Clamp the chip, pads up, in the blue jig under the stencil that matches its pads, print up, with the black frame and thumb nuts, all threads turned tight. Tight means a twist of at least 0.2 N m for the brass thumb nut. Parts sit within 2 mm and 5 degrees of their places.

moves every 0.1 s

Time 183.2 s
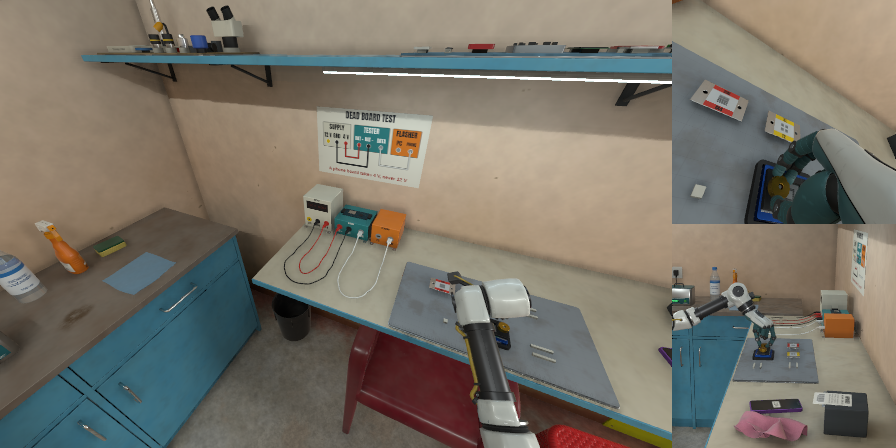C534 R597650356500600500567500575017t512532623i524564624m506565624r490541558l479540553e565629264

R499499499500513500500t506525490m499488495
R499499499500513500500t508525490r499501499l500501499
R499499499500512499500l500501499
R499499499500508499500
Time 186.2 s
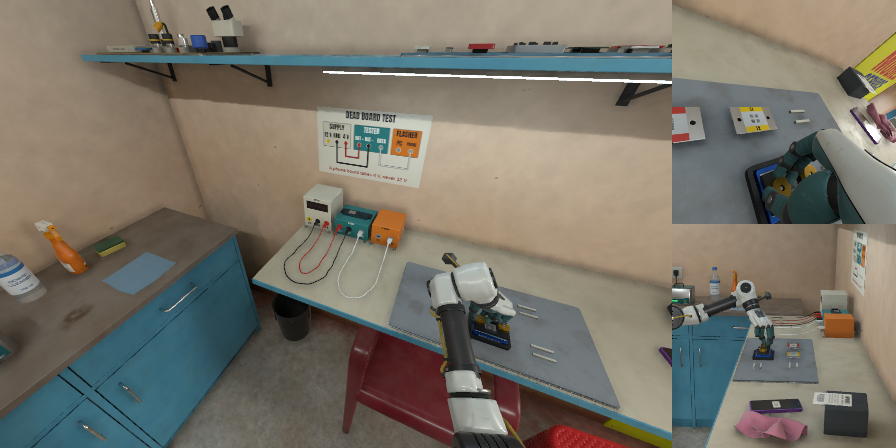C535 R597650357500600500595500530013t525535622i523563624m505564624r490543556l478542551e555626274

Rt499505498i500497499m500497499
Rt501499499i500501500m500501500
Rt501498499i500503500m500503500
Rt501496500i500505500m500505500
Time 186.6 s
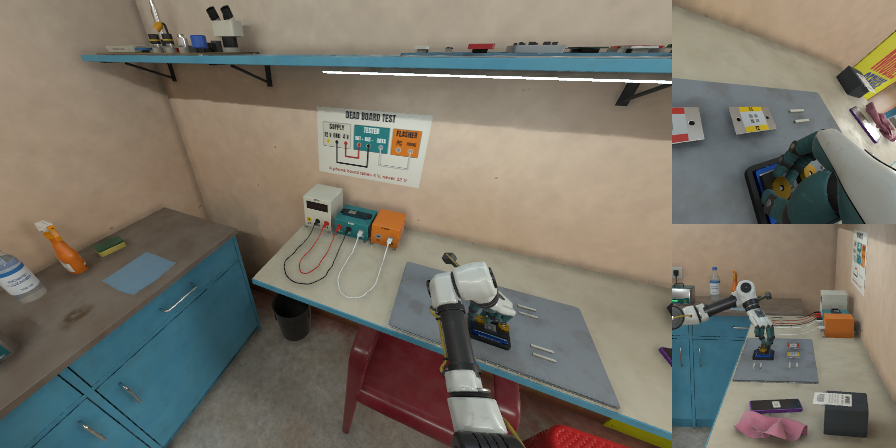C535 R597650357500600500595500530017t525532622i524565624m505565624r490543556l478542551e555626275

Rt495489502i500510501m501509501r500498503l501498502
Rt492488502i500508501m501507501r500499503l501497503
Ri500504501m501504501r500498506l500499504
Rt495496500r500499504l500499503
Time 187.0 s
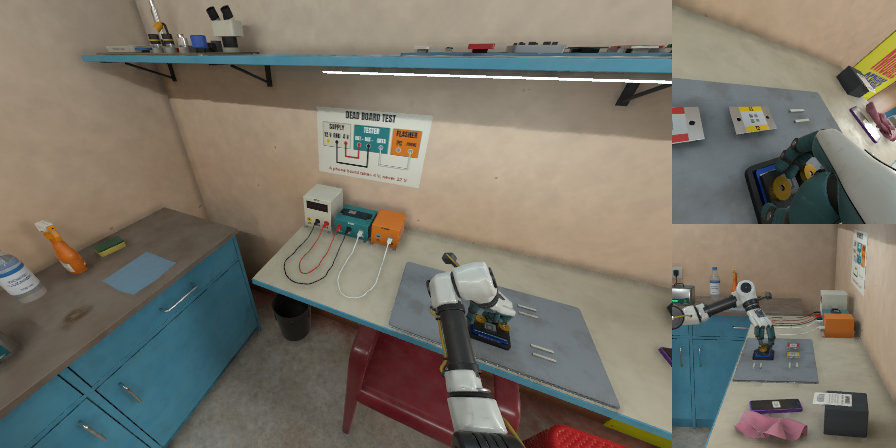C535 R597650357500600500595500530038t518521624i524573625m506574625r490541561l478540555e555626275

Rt497499500
Rr500500502l500500502
Rr500500502l500500502
Rr500500502
Rr500500502l501500502
Rr500500502
Rt499504500i500496500m500496500l501500502
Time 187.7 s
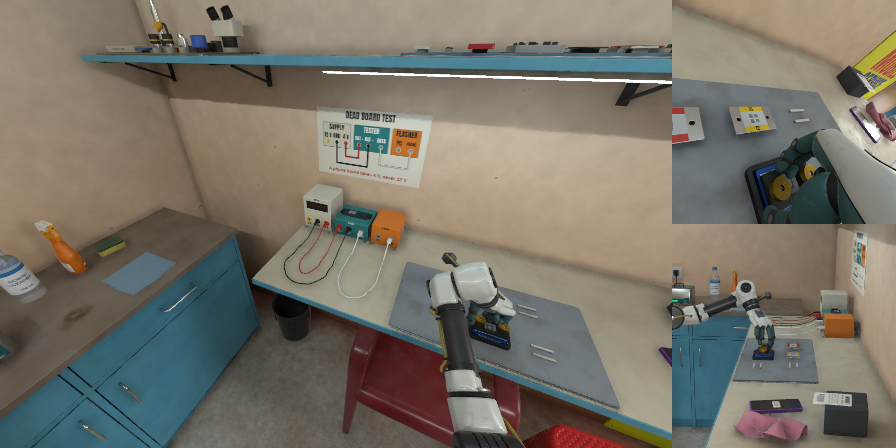C535 R597650357500600500595500530038t516520624i524573625m506574625r490541565l479539558e555626275

R499498498t500507499i500496499m500497499l500500501
R499498498500499500500t500503500i500497500m500496500
R499498498500496500500t501508499i500496499m500496499r500500499l500500499
R499498498500492499500t500498501i500501501m500501501r500499500l501500500
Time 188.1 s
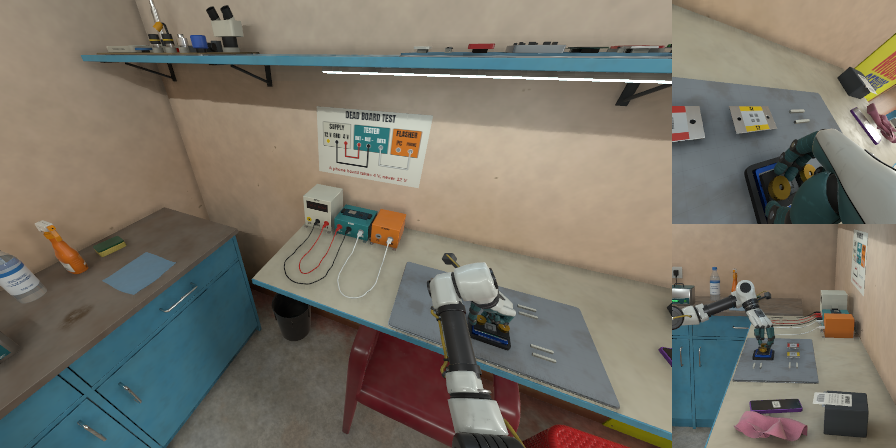C535 R597650356500600500595500532028t515526624i524569625m506569625r490541565l479539559e555626274

R499498498500484500500t500507499i500496499m500497499r500500499l500500499
R499498499500476500500t499497501i500501501m500501501r500500501l500500501
R500498499500472500500i500501500
R500498498500470500500
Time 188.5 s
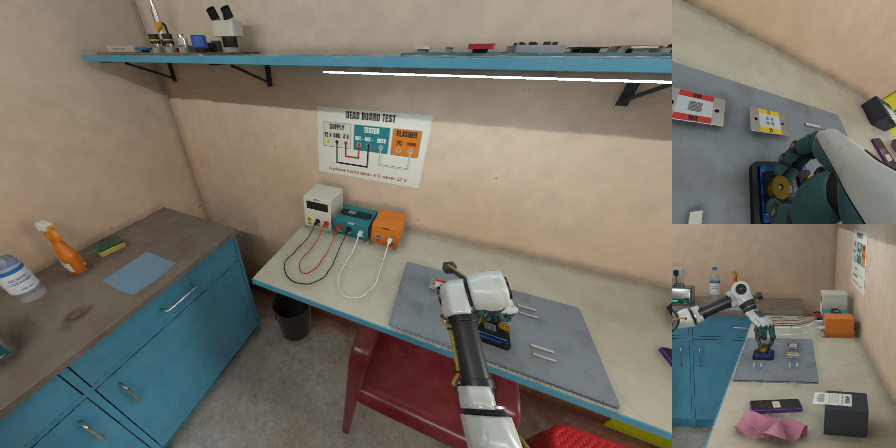C535 R598650356500600499580500560027t515526624i524568625m506569625r490541566l479539560e560629268

R499498498501469500500t500498500
R499498499501471500500
R499498499500482500500
R499498499500493501500
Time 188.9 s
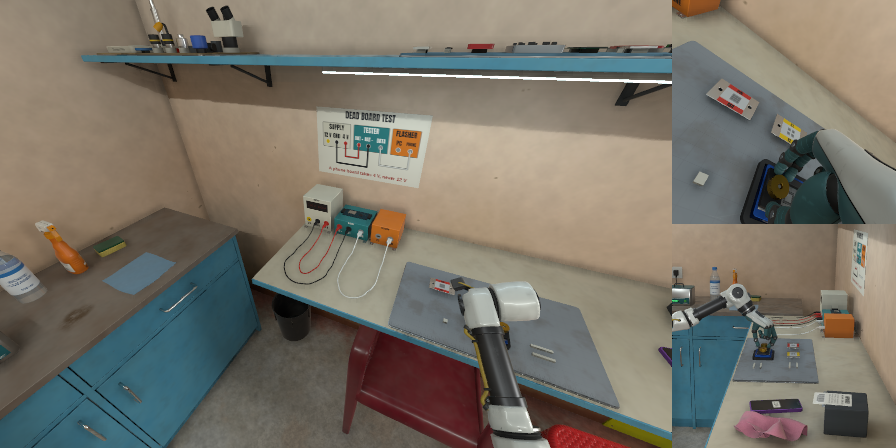C534 R598650356501600500553500585030t515524624i524569625m506569626r490541566l479539560e568629262

hold
hold
hold
hold
hold
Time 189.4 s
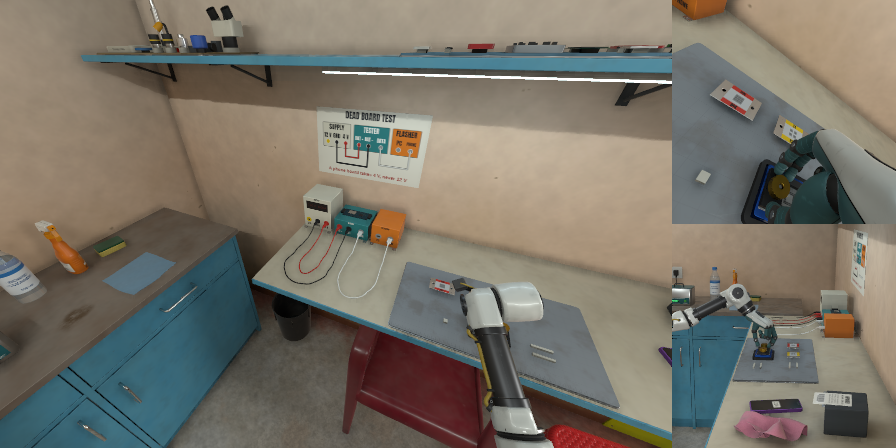C534 R597650356500600500551500586030t515524624i524569625m506569626r490541566l479539560e569629262

hold
hold
Rt500511500i500489500m500489500
Rt501507499i500497500m500496499r500500499l500500499
Rt500504500i500497500m500496500r500499500l501500500
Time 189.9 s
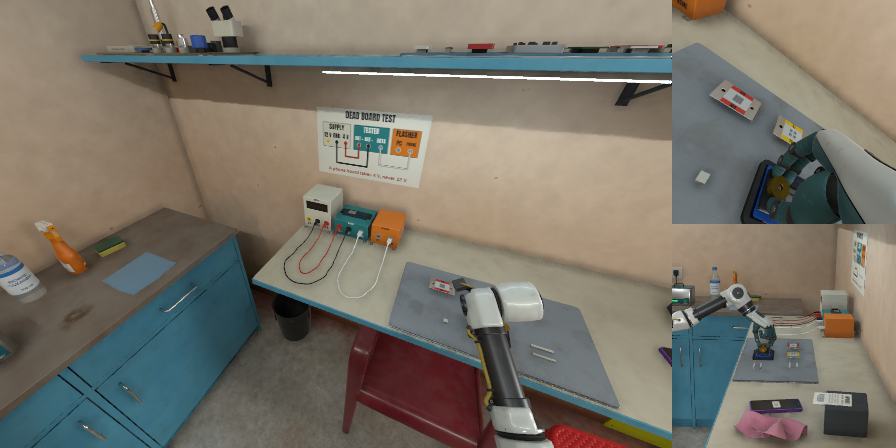C535 R597650356500600500551500586021t515529625i524565626m507565626r490541566l478539559e569629261

R499499499t500505498i499495498m500495498
Rt501517495i498489497m499490496r500500498l500500498
Rt503527490i498485495m499485494r500500497l500500497
R499498499500503499500t503529489i498484495m499485494r500500497
R499498499500507499500r500500497l501501497
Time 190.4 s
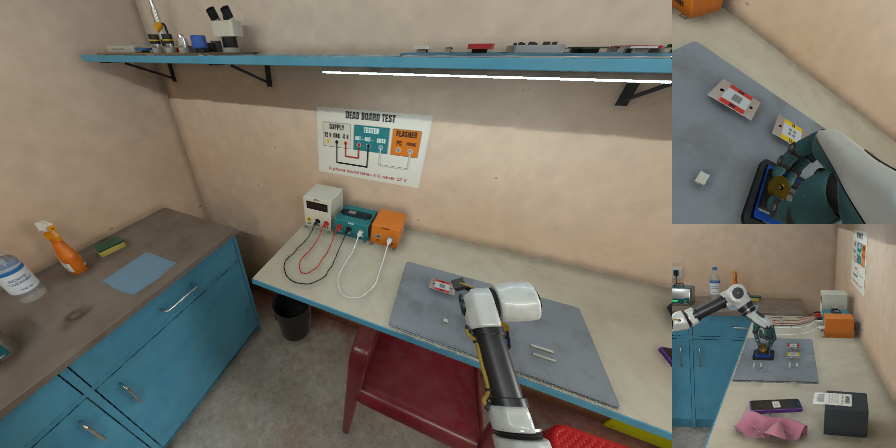C535 R598650356500600500553500585017t515531624i525563625m506563625r490540563l479539557e568629262

R499498500500510500500r500500497
R499498500500511500500r500500497l501501498
R499498499500511500500r500500497l500500498
R499499499500511499500
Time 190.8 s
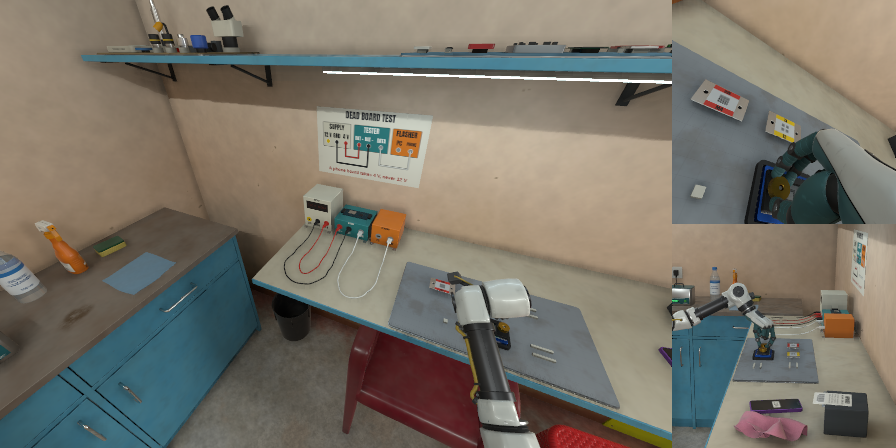C535 R598650356500600500566500575016t513531624i525562625m506563625r491540559l479540554e565629264

R499499499500511499500t506528488r500501497l500500498
R499498499500511500500
R500498499500511500500
R500498499500511500500t509528489m499485493r499501499l500501499
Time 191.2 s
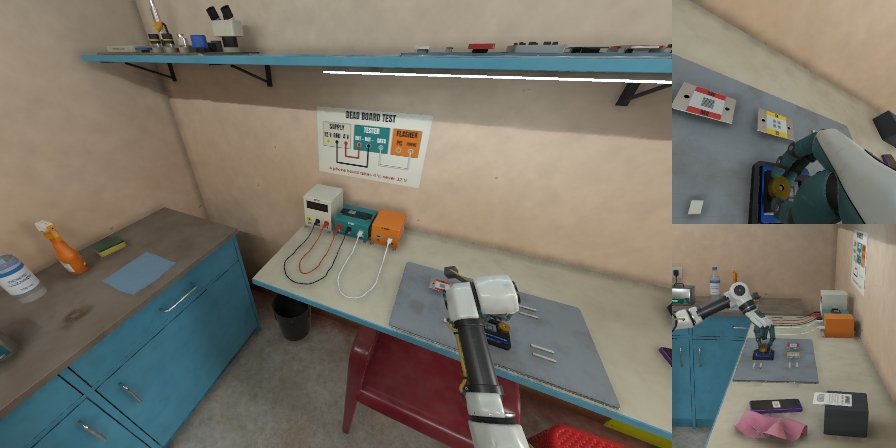C535 R598650356500600500576500565016t511532623i525562625m506564626r491541557l479540552e561629267

R499498498500512500500
R499498498500512500500
R499498498500509500500t511527489m500485493r500502499l500501499
hold
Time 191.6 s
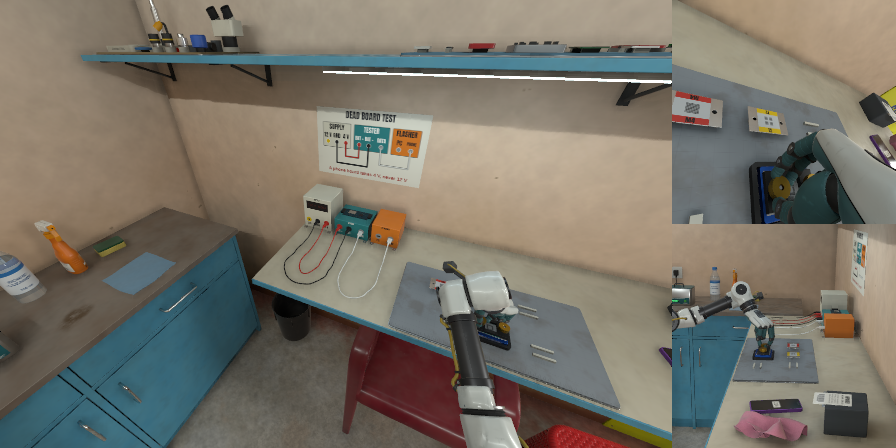C535 R598650356500600500585500553015t510532623i526561625m505563626r490542556l478542551e559629269

hold
R499498499500505500500
R499498499500509500500t513526489
R499498499500510500500
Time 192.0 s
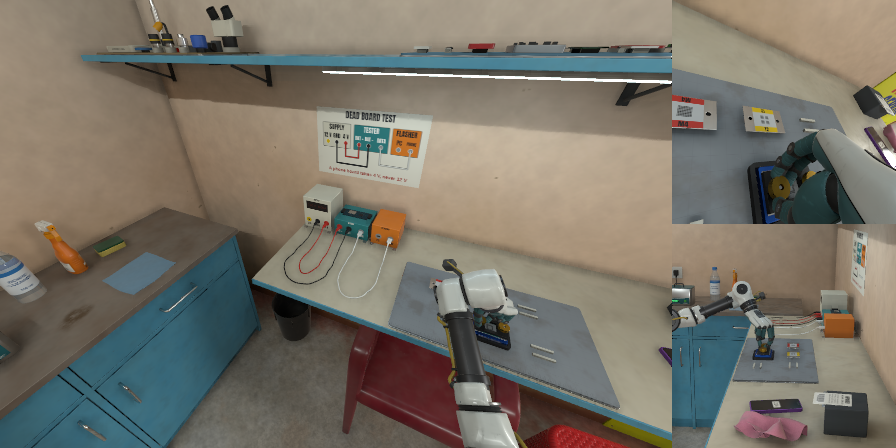C535 R598650356500600500588500547015t510532623i526562625m506563625r490543556l478542551e558628270

R499498499500509499500
R499498499500506500500t515526490i495486495
hold
Rt515527489i495485494
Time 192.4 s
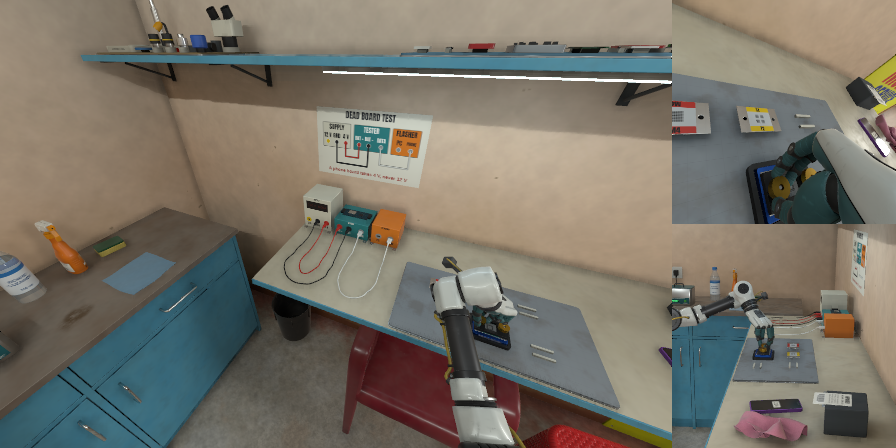C535 R598650356500600501592500540016t510532623i525562625m506563625r490543556l478542551e556627272

hold
R499498498499502500500t516527489m500486494
R499498498499507500500
R498498500500511500500
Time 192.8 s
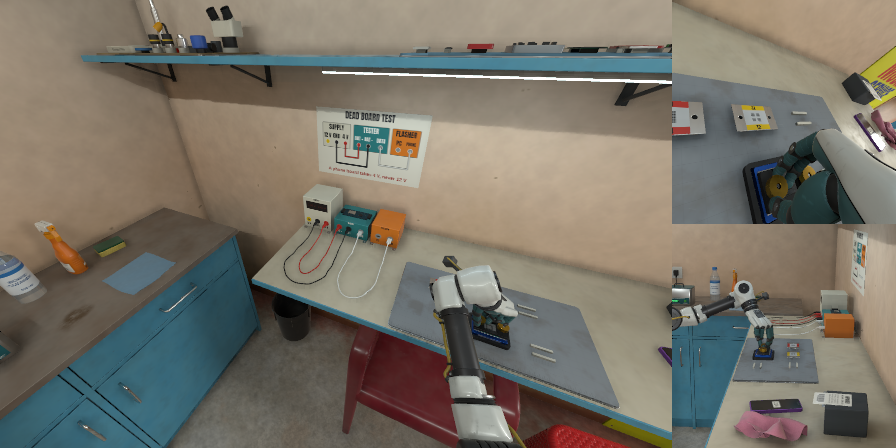C534 R598650356500600500594500534015t513532624i524564625m506560624r490543556l478542551e556627273

Rm499490495
R497498501501503500500
hold
R498498501500501500500
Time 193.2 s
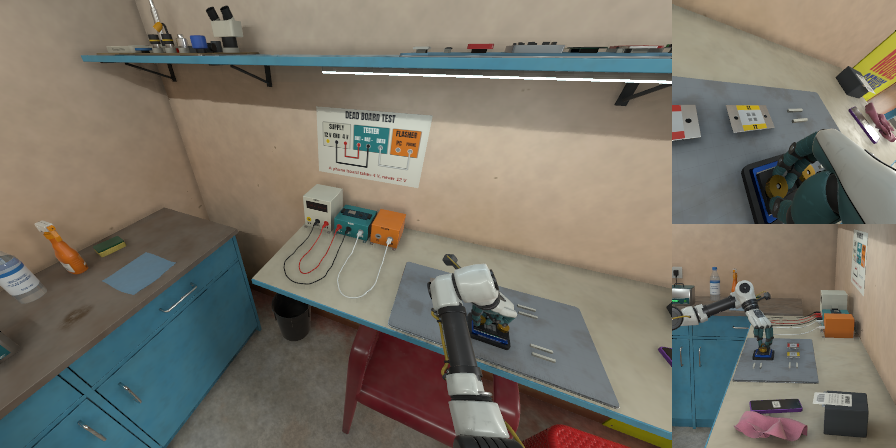C534 R598650356500600500595500530015t513532624i524564625m506560624r490543556l478542551e555627274

hold
Rt514528488i497482493m500491496
Rt511522492i498486495m500493497
R497498502t504507498i499495499m500498499
R497497503501499500500t500499500i500501500m500501500
R497497502501497500500t501497500i499503500m500503500
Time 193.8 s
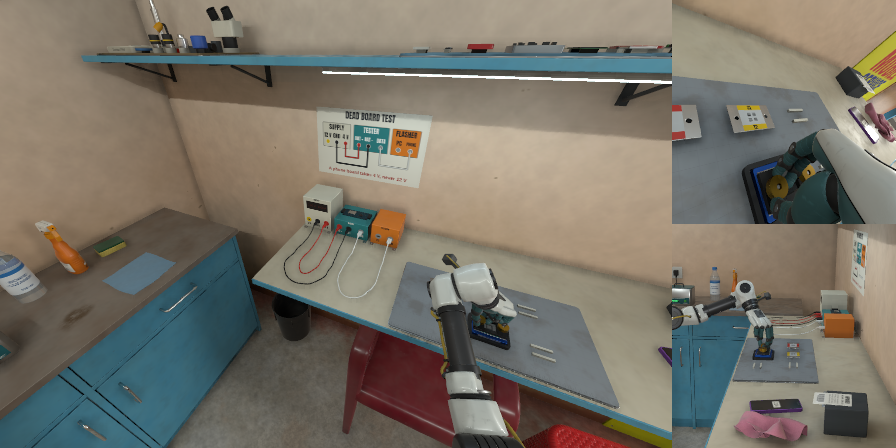C534 R598650356500600500595500530016t512531624i524564626m506561625r490543556l478542551e555626274

R498497502500493500500t502495500i500505500m500504500
R498498501500484500500t503493500i500506500m500507500r500498504l500498504
R498498499500476500500t503494500i500503499m500507500r500499504l500499503
R499498498500471500500t502498501i500500499r500498507l501498506
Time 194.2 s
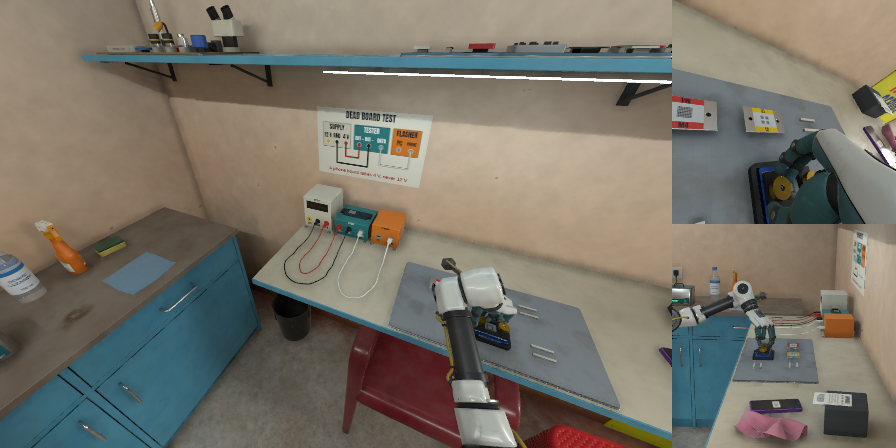C535 R597650356500600499586500551031t514524624i524571625m506569625r490541559l478540553e558628270

R500498498501470500500i500499500m500501501r500500504l500500503
R500498498501469500500r500500503l500500503
R499498498500471500500r500500502l500500502
R499498499500482500500r500500502
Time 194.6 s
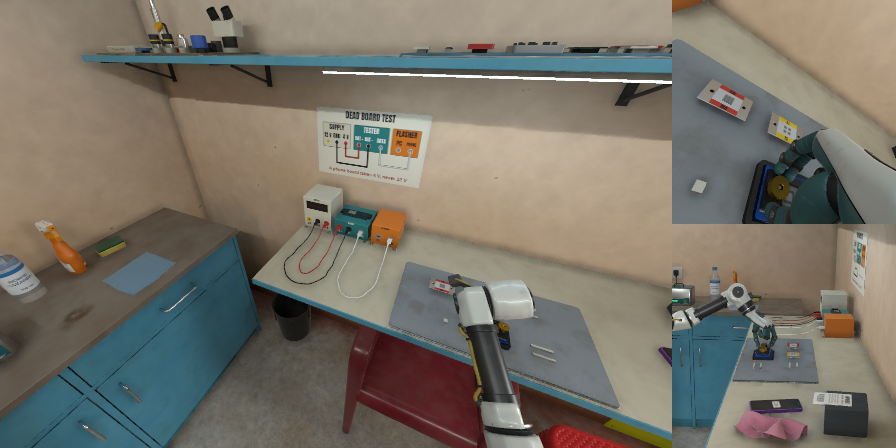C534 R598650356501600500560500580031t515524625i524570625m506570626r490541563l478540557e567629263

hold
Rr500500502l501500501
Rr500499501
R499498499500500500500t500507500i500494500m500493500r500499501l501499501
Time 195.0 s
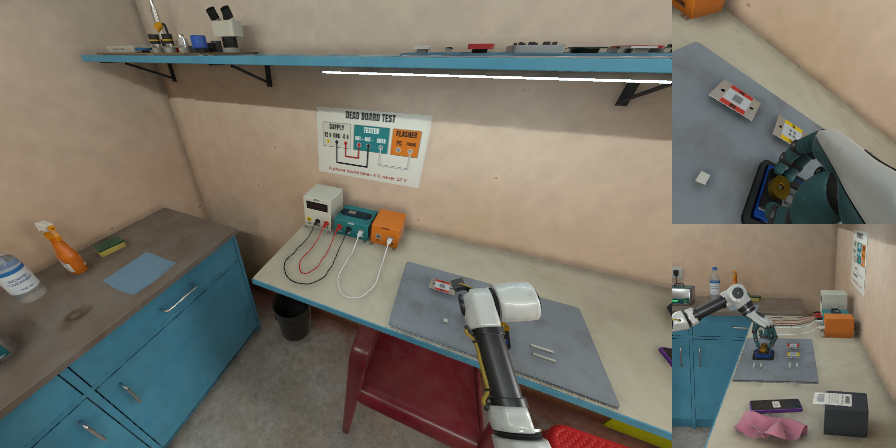C535 R597650356501600500552500586031t515524625i524570625m506570626r490541565l479540559e568629262

Rt500504499i500497500m500498499
Rt501513497i499494499m500494498r500500499l500500499
Rt500505500i500499500m500499500r499500500l499500500
Rt500499500i500498500
Rt501510497i499493498m500495498r500500499l500500499
